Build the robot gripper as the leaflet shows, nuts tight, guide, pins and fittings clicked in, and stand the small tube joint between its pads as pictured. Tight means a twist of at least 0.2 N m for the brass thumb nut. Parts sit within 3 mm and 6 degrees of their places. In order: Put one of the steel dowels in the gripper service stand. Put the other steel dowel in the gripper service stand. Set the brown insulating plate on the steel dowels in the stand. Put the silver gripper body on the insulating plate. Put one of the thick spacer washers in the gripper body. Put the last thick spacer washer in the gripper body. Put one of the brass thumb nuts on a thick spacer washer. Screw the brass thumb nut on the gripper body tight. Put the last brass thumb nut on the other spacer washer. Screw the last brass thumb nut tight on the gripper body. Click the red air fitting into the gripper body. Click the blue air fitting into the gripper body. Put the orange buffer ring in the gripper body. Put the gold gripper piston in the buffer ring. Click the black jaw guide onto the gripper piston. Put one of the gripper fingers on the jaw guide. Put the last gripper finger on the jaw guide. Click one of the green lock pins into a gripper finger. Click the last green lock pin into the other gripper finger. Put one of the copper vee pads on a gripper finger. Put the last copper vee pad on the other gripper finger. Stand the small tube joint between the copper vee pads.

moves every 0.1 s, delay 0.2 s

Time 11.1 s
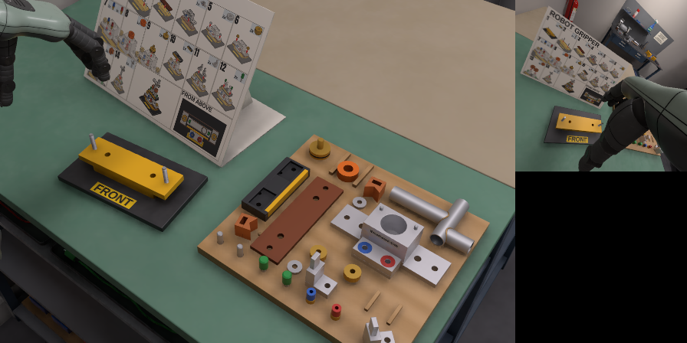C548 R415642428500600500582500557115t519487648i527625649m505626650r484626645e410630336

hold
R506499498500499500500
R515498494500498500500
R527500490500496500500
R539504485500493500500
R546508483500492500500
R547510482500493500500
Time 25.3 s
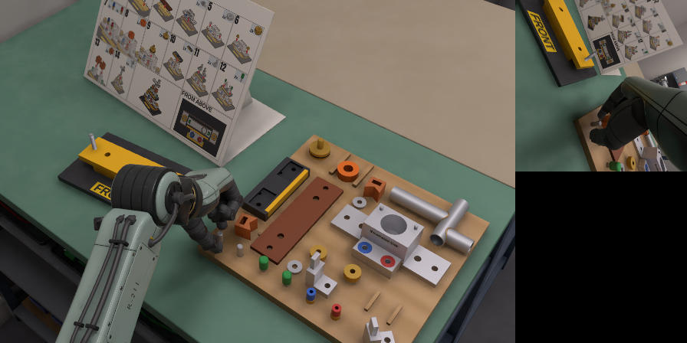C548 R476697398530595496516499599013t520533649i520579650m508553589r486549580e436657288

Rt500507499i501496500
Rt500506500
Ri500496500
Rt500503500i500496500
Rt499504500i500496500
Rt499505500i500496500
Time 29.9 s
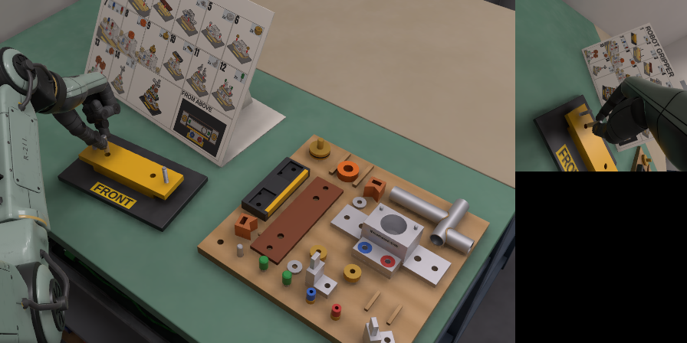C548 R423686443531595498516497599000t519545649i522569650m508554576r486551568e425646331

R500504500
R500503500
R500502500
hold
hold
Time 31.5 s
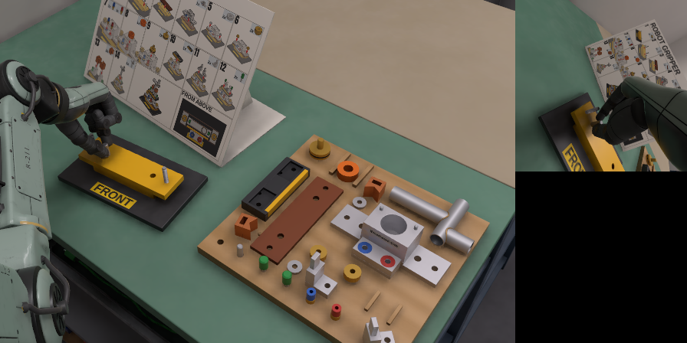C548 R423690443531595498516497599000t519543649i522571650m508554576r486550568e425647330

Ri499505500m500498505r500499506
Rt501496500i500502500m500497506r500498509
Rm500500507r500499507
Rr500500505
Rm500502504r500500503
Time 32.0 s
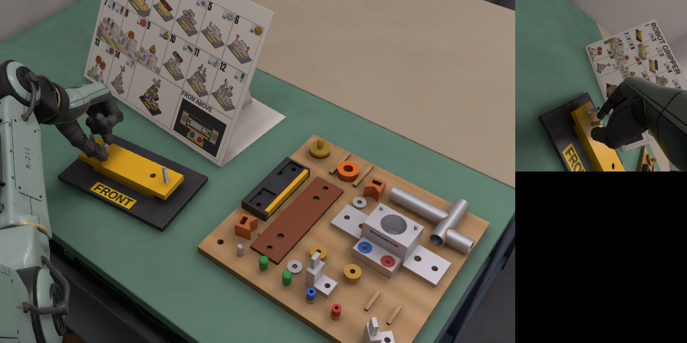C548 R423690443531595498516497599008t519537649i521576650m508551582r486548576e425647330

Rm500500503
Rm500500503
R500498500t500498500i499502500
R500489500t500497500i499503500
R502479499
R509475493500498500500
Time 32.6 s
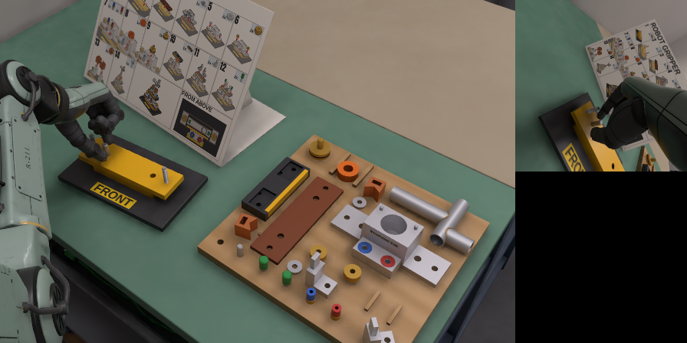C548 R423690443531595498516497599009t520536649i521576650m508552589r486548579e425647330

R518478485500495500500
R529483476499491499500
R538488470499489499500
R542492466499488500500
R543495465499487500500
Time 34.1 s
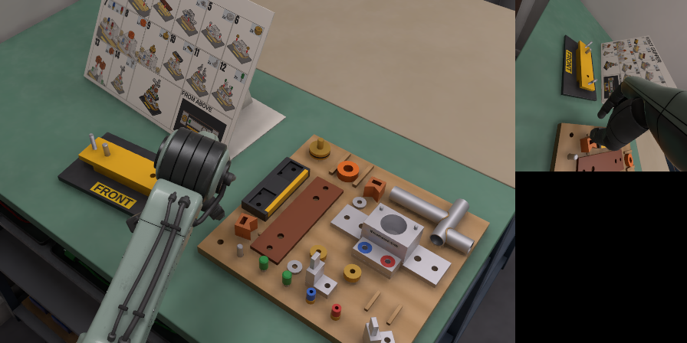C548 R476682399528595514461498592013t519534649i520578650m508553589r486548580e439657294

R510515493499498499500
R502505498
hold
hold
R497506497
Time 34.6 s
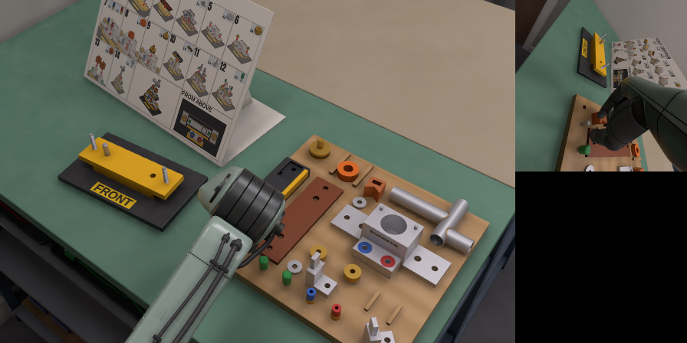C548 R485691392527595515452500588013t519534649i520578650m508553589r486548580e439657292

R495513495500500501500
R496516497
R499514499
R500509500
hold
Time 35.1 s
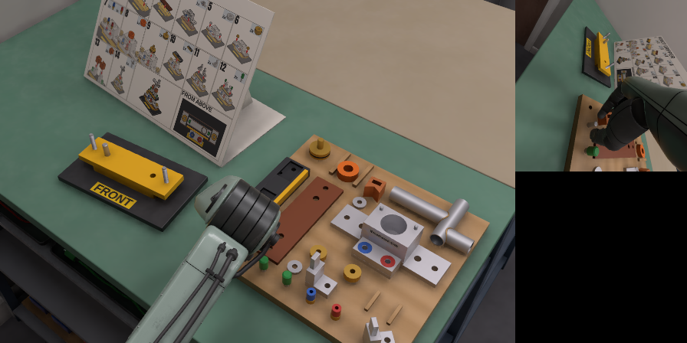C548 R484695391527595515452500588013t519534649i520578650m508553589r486548580e438657290

hold
Rt500502500i500499500
Rt500505500i501496500
Rt500505500i501496500
Rt500505500i500495500
Rt500504500i500496500
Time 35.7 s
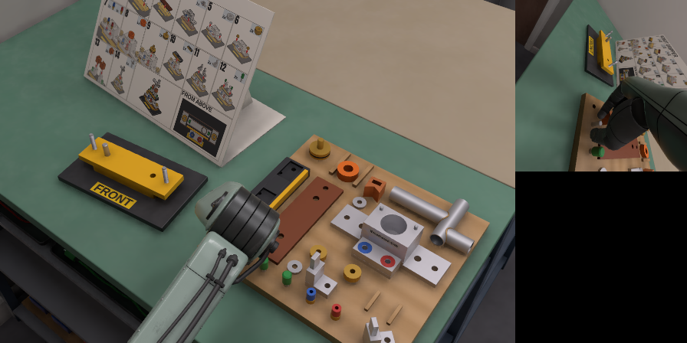C548 R484697390527595515453500588010t520536649i521577650m508553589r486548580e437657289

Rt500504500i500496500
Rt500504500i501495500
Rt500504500i501495500
Rt500504500i501495500
Rt500502499i500497499
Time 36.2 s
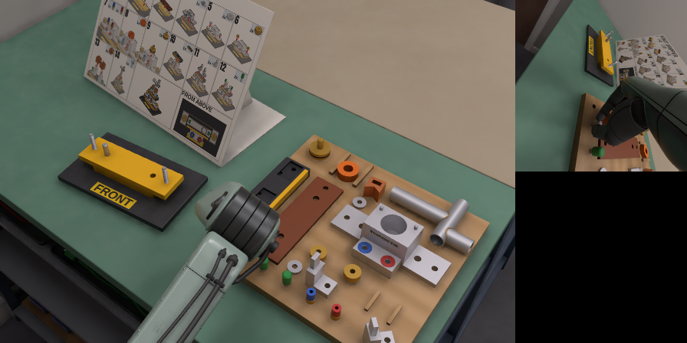C548 R484697391527595515453500588000t520542649i521570650m508553589r486548580e437657289

Rt501506498i501494498m500500497r500500497
Rt501509497i501492497m500500496r500500496
Rm500500496
Rt500509497i501491497m500500496r500500497
Rt501509497m500500496r500500497
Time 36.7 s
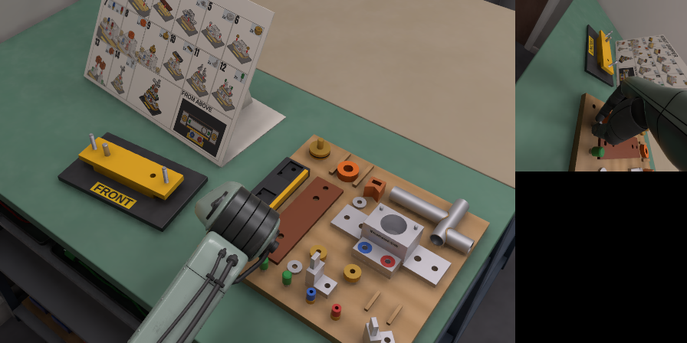C548 R484697391527595515453500588000t520544649i522568650m508553587r486548577e437657289

Rm500500496r500500497
Rm500500496r500501497
Rm500500496r500501497
R500498500
R500495500m500501497r500501497
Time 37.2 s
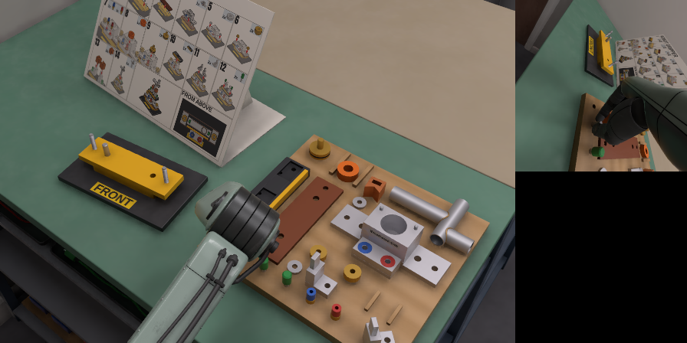C548 R484697391527595515453500588000t520544648i522568650m508553580r486549572e437657289

R500492500
R500489500
R499484501m500500499r500502499
R496479504500501500500
R487476513500504500500
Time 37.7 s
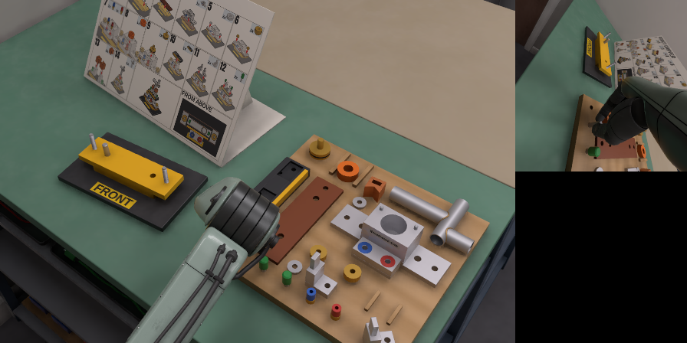C548 R484694391527595515452500588000t520544648i522568650m508554576r486550568e438657290

R477475523500507500500
R470478530500508500500
R467481533501509500500
R465482535501510500500
R465483534501510501500
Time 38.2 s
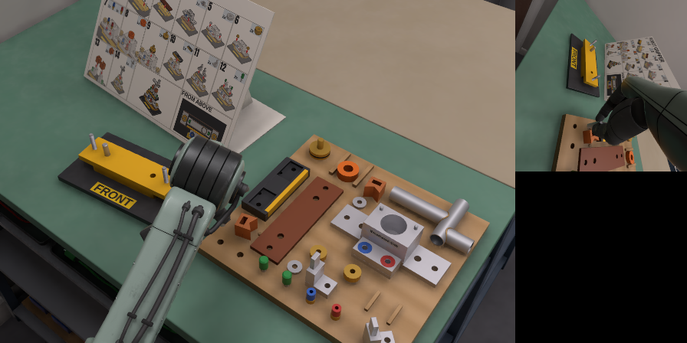C548 R475682400528595512461500592000t520544648i522568650m508554576r486552568e439657295

R465483534501510501500
R466485534501509500500
R469490531502508500500
R473498527502507500500
R480512520501506500500
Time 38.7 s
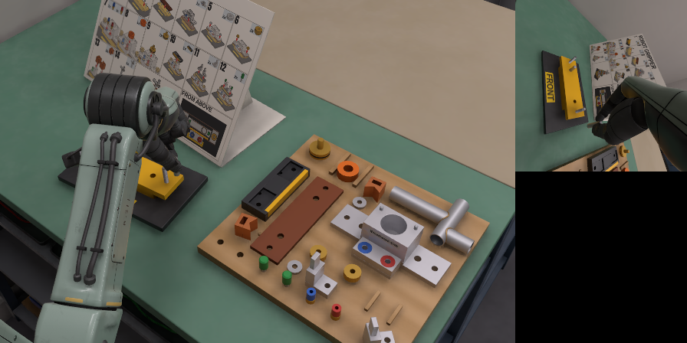C548 R456673419530595507479499598000t520544648i522568650m508554576r486552568e439654309

R486525514501504501500
R491531509501502501500
R495529505501501500500
R498518501
hold
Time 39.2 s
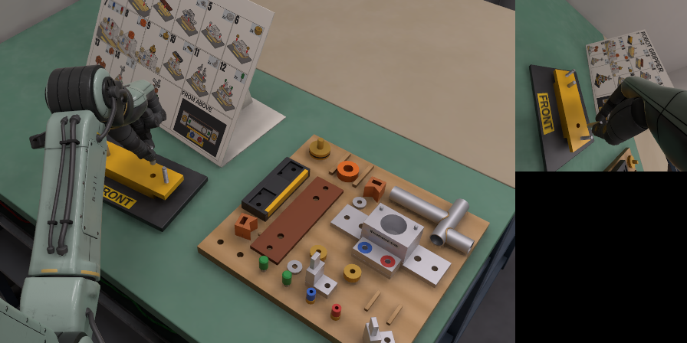C548 R446681429530595505489498599000t520544648i522568650m508554576r486552568e436653315

R500501499
hold
hold
hold
R500502500
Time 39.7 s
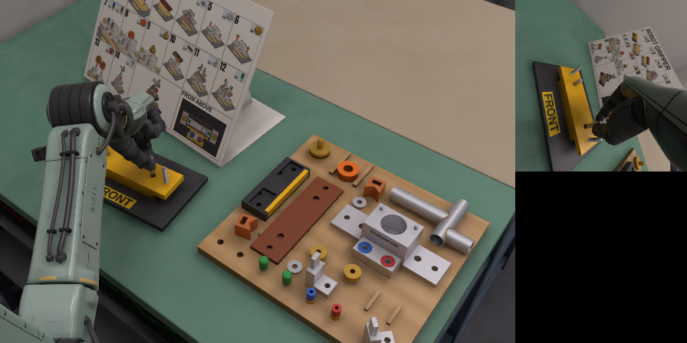C548 R445685430531595506489497599000t520544648i522568650m508554576r486552568e435653314

R499504499
R499504499
R499504500
R500504500
R500504500
hold
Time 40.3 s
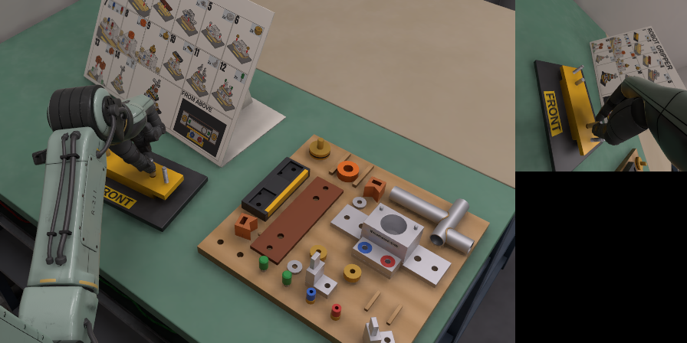C548 R445687430531595506489497599000t520544648i522568650m508554576r486552568e435654313

hold
hold
R500495499
R500492499
R500494500
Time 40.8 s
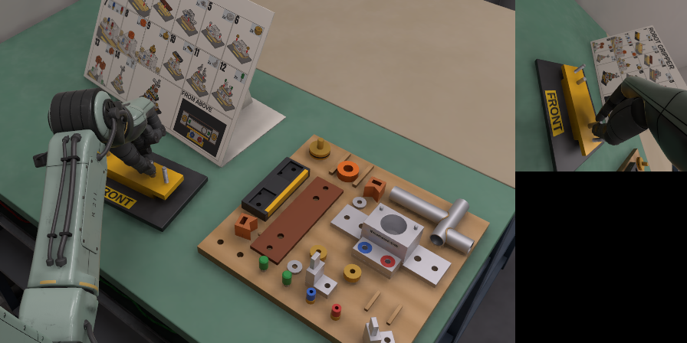C548 R445688429531595506489497599000t520544648i522568650m508554576r486552568e435654313

hold
hold
hold
R500501500504501496500
R500501499508501494500
R499501498506500496500
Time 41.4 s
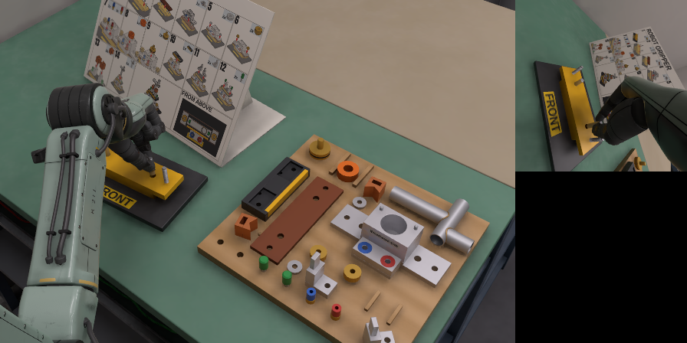C548 R445686429531595506489497599000t520544648i522568650m508554576r486552568e435654313

hold
hold
hold
hold
R499502499t502508498
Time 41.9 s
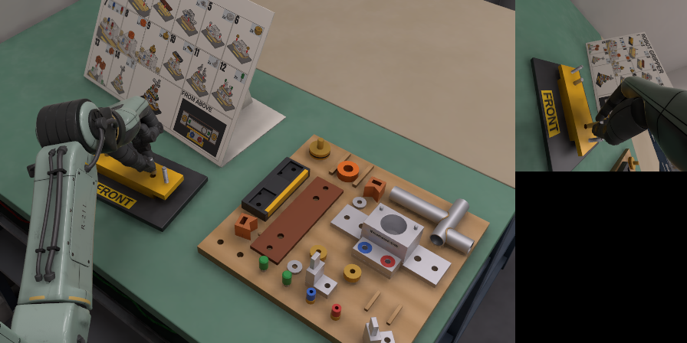C548 R445686429536592513490490599000t520544648i522568650m508554576r486552568e435655309

R499505499
R499505499
R500505500
R501506500
R501507500
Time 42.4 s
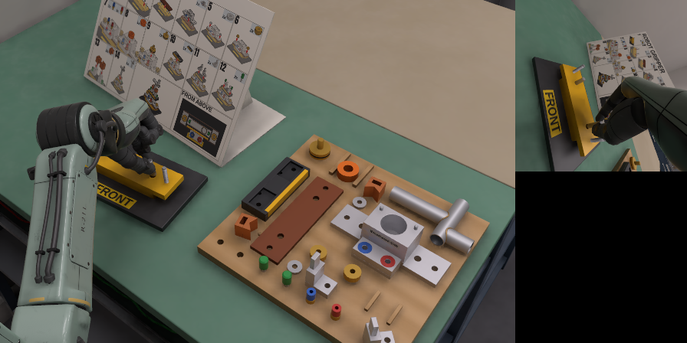C548 R445687429536592513490490599000t520544648i522568650m508554576r486552568e435655308

hold
hold
Rt500504499i501497499
Rt499497501i500504501m500499514r500496512
Rt499501501i500500502
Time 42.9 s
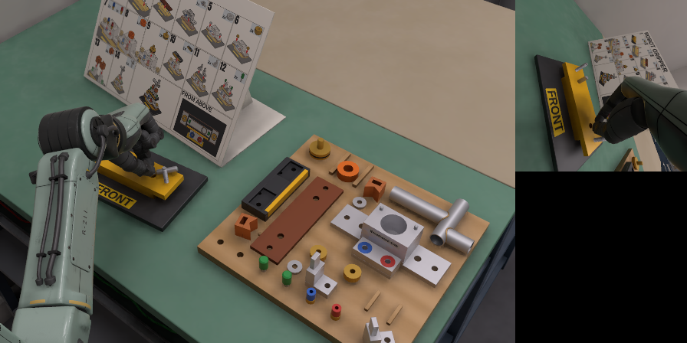C548 R445690429536592513490490599000t521548647i522563649m508554576r486552568e435655308

hold
R500497500t499503501i500496500
R500495500t500503499i501494498
R500496500t500507498i501490497m500500497r500501498
Rt501505498i501494498m500499496r500500496
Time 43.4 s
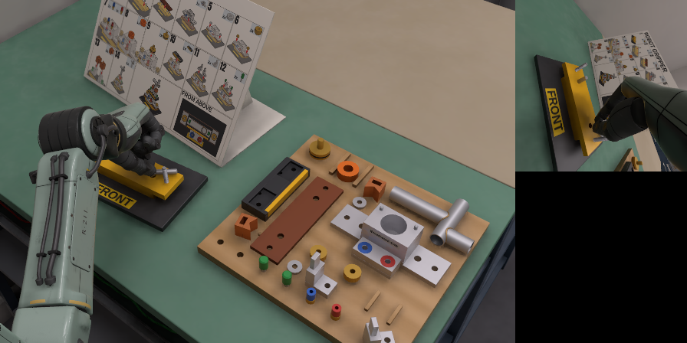C548 R445689429536592513490490599000t520548649i522565651m508553589r486548579e435655308

Rm500500496
R500498500t500504499i500497499m500500497r500501497
R500490500t500503499i500501500m499500500r500501500
R500483500m500500502r500500502
R500488500m500500503r500499503
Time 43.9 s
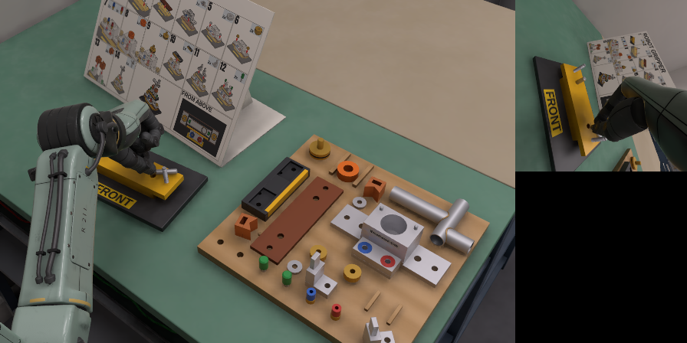C548 R445688429536592513490490599000t519546649i523561650m508553585r486548576e435655308

Rm500500503
Rr500500502
R500500500i500502500
hold
Rt500502499i500504501
Rt500490502i499512503
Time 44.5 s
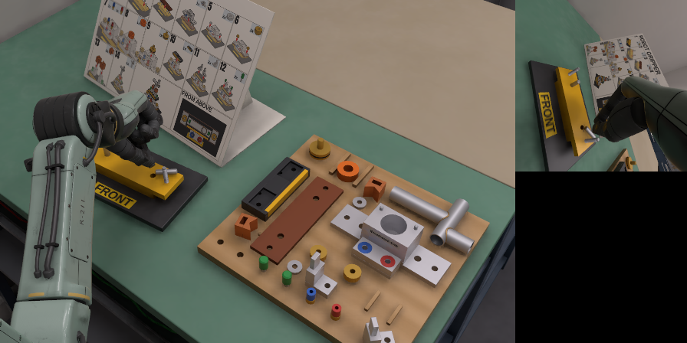C548 R445683429536592513490490599000t519546649i523561650m508553588r486548579e435654309

Rt500475503i497538504m500500501
Rt500456502i497551501
Rt501456498i499545496r500500501
Rt501467495i500525496
Rt500482496i500516496
hold
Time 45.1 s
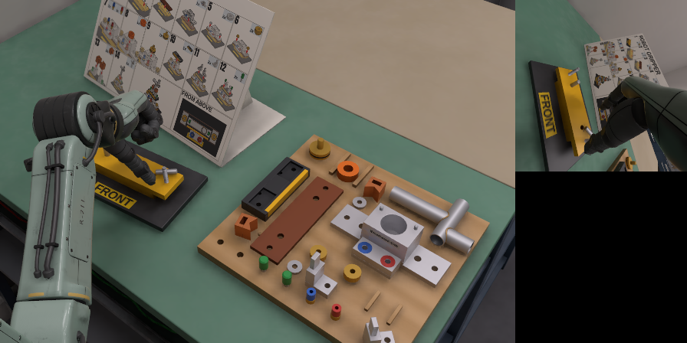C548 R445683429536592513490490599058t519504652i520610653m508552589r486548579e435654309

hold
Ri499501500
hold
hold
R501500500500502500500t500508502i500498501
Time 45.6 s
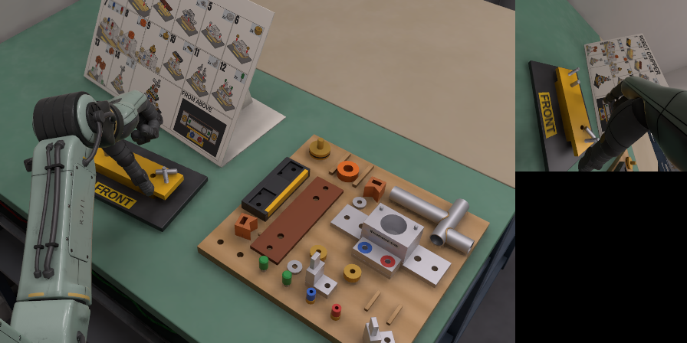C548 R445683429536592513490490599083t519487647i520626648m508552589r486548580e435654309

R502500501499503501500t500512501i500496501
R502500501499504502500t500514501i500492501
R503500501499504502500t500512500i500491500
R502501501498504501500t500510500i500490500
R502501501498505501500t500509499i500491500
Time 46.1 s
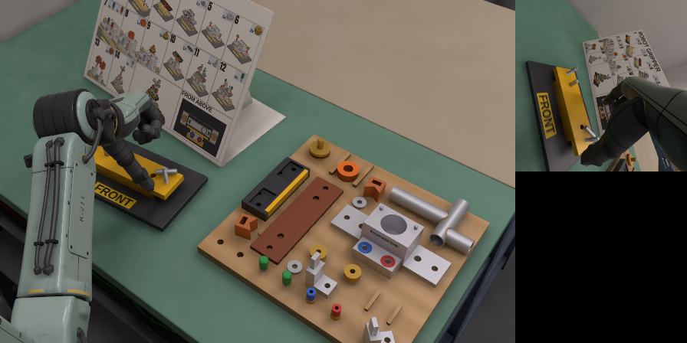C548 R445683429535593511494491599068t520498649i520618650m508552589r486548580e435654311

R502501501499505501500t500510494i500490500
R503501501499504501500t501511486i500490494
R503501501499504502500t502510483i501489488
R503501501499505502500i502491484
R503501501499505502500t501505493i502492487
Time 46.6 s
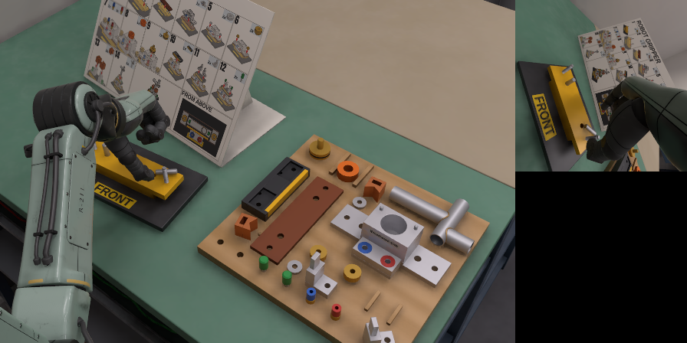C548 R447684430534594505502494600041t520516642i520601649m508552589r486548580e434653313

R502501501499504501500t501507497i502492492
R502502501498504501500t500510498i501491497
R502502501499505502500t500508500i501490500
R503501501499505502500t500505500i500495500
R503502501499504501500t500504500i500495500
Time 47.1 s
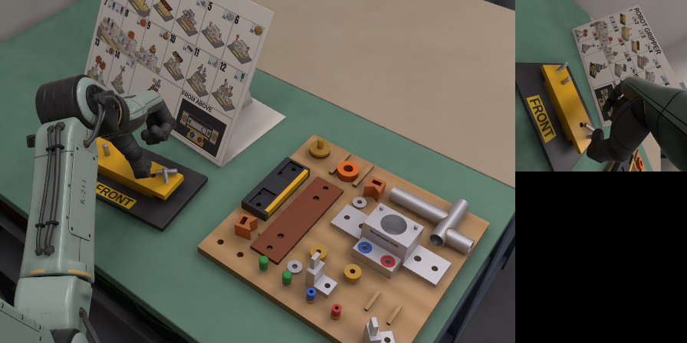C548 R448685430531595500511496599021t522528629i523585630m508552589r486548580e434653316

R503502501499504501500t500496500i500499500
R502502501499505502500t501498499i501496499m500500498r500500498
R502502501499505502500t500499500i500498500m500500501r501500500
R503503501499504502500t500504500m500500501
R502504501499503501500t500504500r500500501
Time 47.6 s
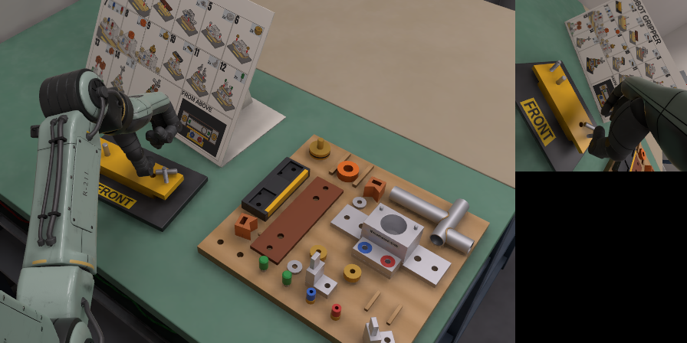C548 R449686430527596496520498598015t522531629i523578630m508552589r486548579e434652319

R501504500t500501500i500499500
R500504500500501500500t500501499i500497499m500500498r499500499
R500506500t500502500i500499500m500501500r499500500
R500507500t500501500i500499500m500501500r500500499
R500507500t500501500i500501500m500500501r500500501
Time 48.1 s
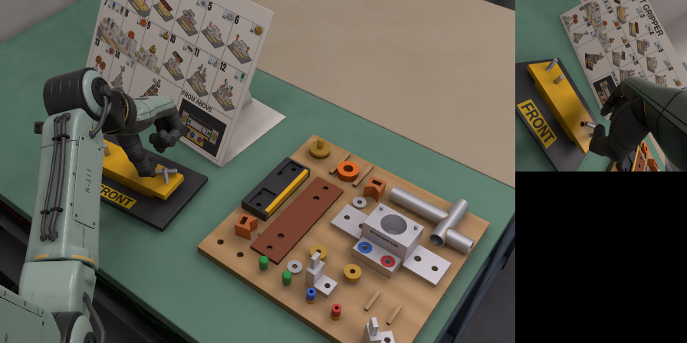C548 R450688430525596493525500597010t522534628i524576630m508552589r486548580e435651320

R500506500t500501500i500501500
R500505500
hold
hold
hold
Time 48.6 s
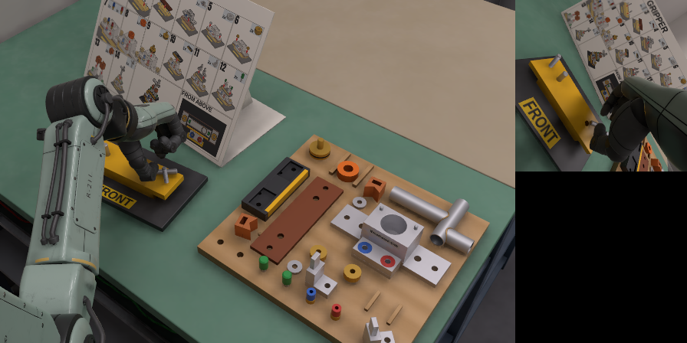C548 R450692431525596493525500597009t522536628i524576630m508553589r486548580e435652320

R500508499
R500515498501499501500
R500515498
R500511499500500500500
hold
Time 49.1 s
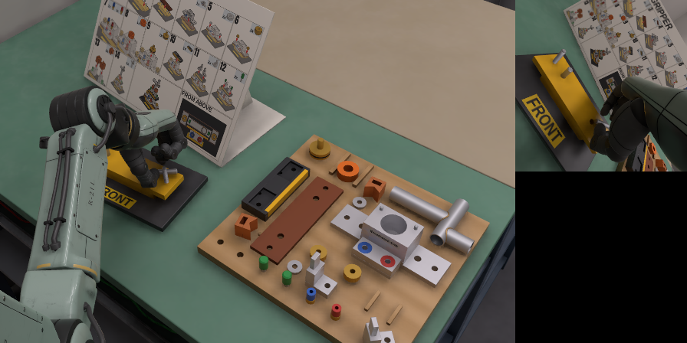C548 R450696430525597494525500597009t522537628i524576630m508553589r486548580e435652318

R499503499
Rt500501500i500500501
Rt500504500i500496501
hold
hold
Rt500502500i501496501
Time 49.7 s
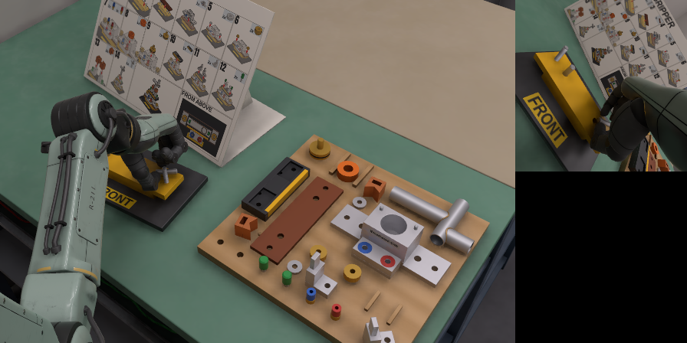C548 R450697430525597494525499597005t522539628i524574630m508552589r486548580e435652318

hold
Rt500502500i500496501
Rt500503500i500497501
Rt500504500i500497501
Rt500499500i500501501
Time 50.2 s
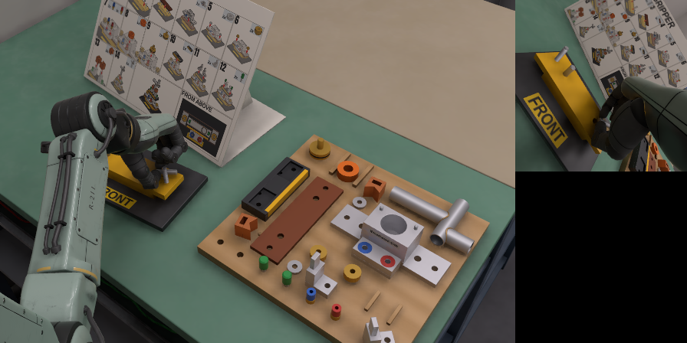C548 R450697430525597494525499597000t522542628i525568630m508552589r486548580e435652318

Rt500501499i500499500m500500499r500500498
Rt500502498i500498499m500500496r500500496
Rt500503498i500497499
Rt500503499m500500496r500500496
Rm500500496r500500497
